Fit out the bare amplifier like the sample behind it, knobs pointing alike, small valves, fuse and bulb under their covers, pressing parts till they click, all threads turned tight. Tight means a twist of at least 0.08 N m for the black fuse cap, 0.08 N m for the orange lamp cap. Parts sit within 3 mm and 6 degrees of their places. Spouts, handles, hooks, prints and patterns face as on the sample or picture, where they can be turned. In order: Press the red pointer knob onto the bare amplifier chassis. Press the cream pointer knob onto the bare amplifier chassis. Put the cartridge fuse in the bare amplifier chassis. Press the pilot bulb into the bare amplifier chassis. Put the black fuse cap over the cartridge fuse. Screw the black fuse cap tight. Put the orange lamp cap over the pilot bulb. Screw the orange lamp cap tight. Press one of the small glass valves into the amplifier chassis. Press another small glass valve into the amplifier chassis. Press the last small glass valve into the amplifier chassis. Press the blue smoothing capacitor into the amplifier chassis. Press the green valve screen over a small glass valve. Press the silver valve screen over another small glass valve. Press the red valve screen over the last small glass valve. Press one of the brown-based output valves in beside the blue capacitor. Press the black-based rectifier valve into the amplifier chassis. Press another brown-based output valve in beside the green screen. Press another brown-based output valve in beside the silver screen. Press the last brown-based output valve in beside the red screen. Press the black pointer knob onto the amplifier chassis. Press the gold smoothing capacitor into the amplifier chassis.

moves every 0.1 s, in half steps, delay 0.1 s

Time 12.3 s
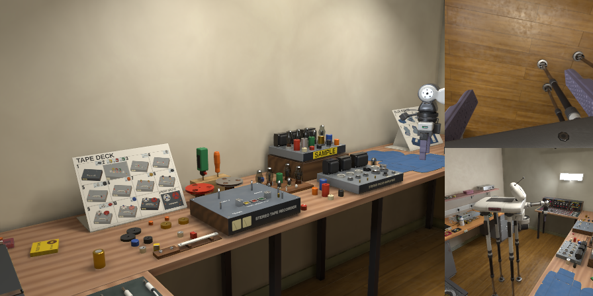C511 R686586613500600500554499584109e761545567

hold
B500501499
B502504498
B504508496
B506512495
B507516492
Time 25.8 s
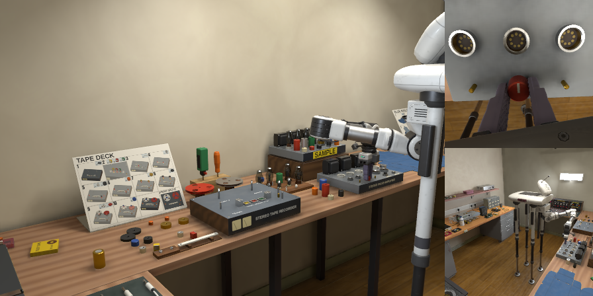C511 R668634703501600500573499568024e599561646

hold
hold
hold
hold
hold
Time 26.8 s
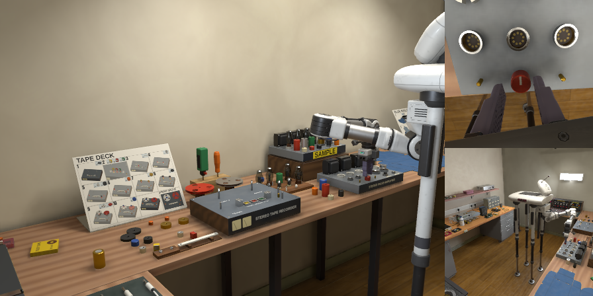C511 R666628702501600500576499565035e598558643

R414476453500536500500e486500387
R405492448498536501500
R403500449498536501500
R403508449498536501500
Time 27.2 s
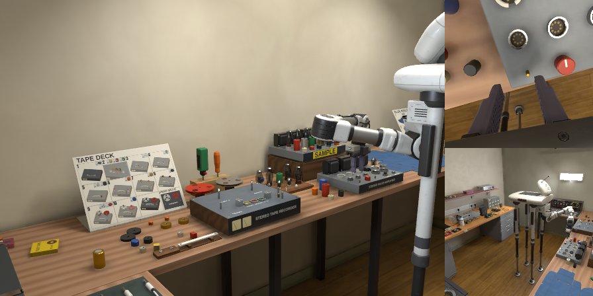C511 R650622694501600500589499546039e595558622

R403518449500538500500e510526392
R408528449500538500500
R411538452500536500500
R425550460499534503500
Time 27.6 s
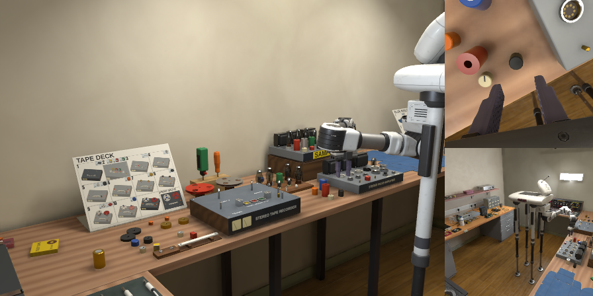C511 R631625684501600500597499523039e597564600

R439558467499532503500
R462556481501526502500e509522475
R481546491500518500500e504518488
R495526498500510500500
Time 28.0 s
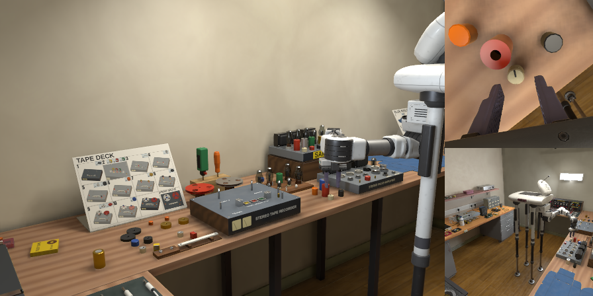C511 R619636677501600500600499501039e599571589

R499510498
hold
R500500500
hold
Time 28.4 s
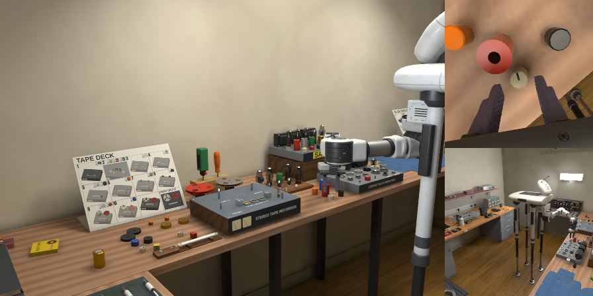C511 R618639677501600500600499497039e599573589

R501510502
R502526499
R502538499
R500538500
R498526501
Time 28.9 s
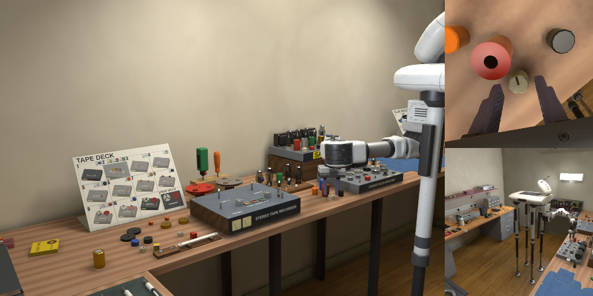C511 R619644677501600500600499497039e599575589

R500512500
hold
hold
hold
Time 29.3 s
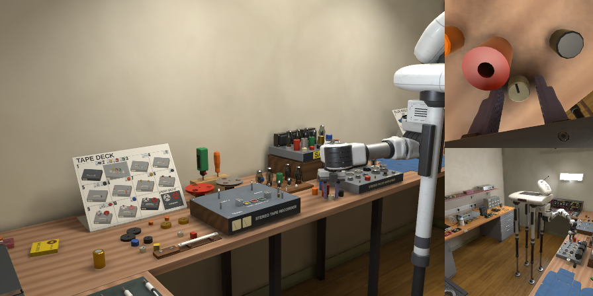C511 R619647677501600500600499497039e599577589

R500500500500500500461
hold
hold
hold
hold
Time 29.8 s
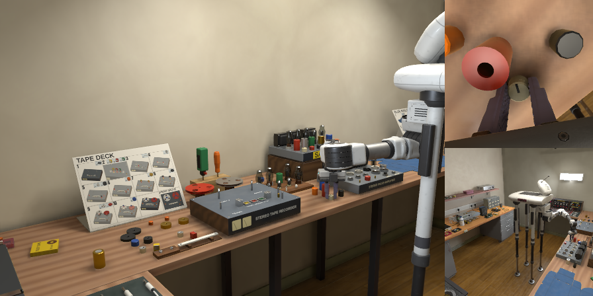C511 R619647677501600500600499497024e599577589

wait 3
R501482502500496500500
R506460504500490500500
R522436511500480500500
R541426520500472500500e491456532
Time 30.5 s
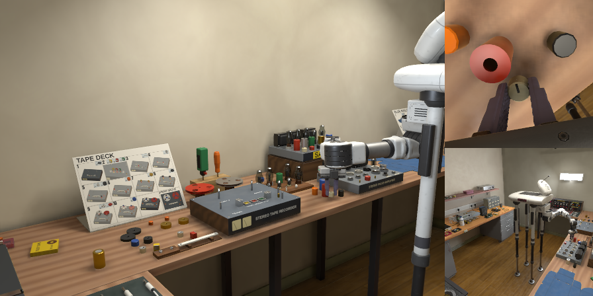C511 R619642678501600500600499501024e599576589

R566430533500468500500
R585442543500464500500
R598460548500464500500
R600472549500462500500e486470607
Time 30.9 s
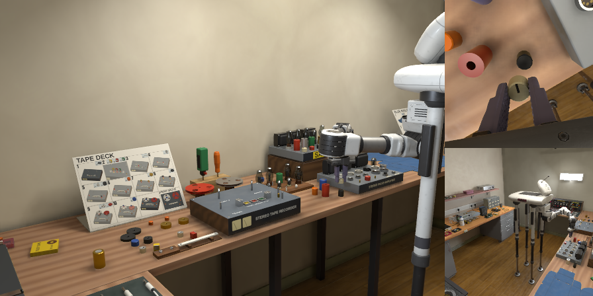C511 R633629684500600500597500524024e596568599

R599486550499464498500
R591496547501466497500
R572506537501474497500
R551512524502480499500
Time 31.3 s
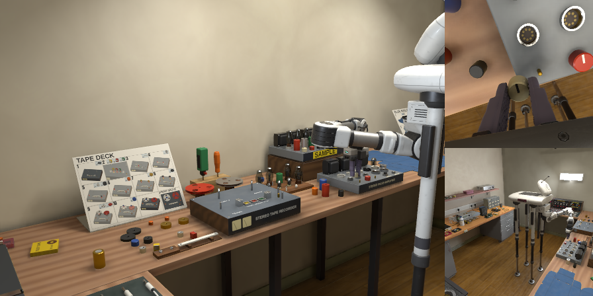C511 R652627694501600500589500546024e594563621

R525510513
R509504505500496500500
hold
hold
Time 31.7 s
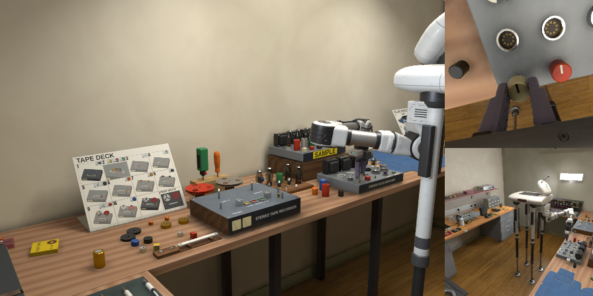C511 R656628696501600500585499552024e595564629

hold
R500510500
R500518500
R500522500
R500520500
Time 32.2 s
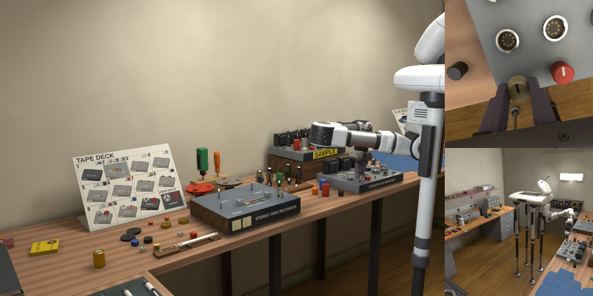C511 R656630696501600500585499552024e595565630

R499522498
R499522498
R500522500e498506501
R500522500e499506503
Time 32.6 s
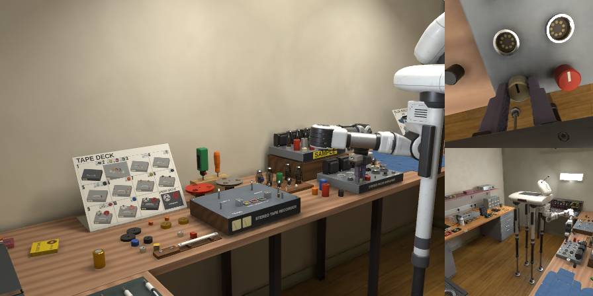C511 R656634696501600500585499552024e595567630

R500522500e498502501
Re498510501
hold
hold
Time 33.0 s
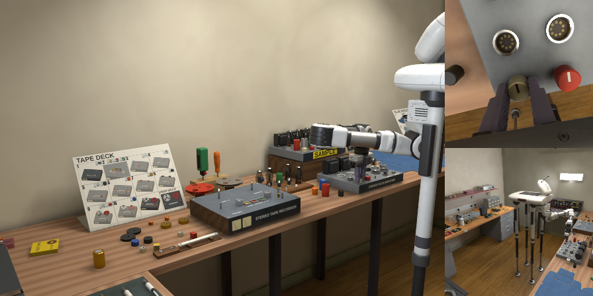C511 R656634696500600501585499552024e595566630

hold
R500510500
R500500500
R500498500
hold
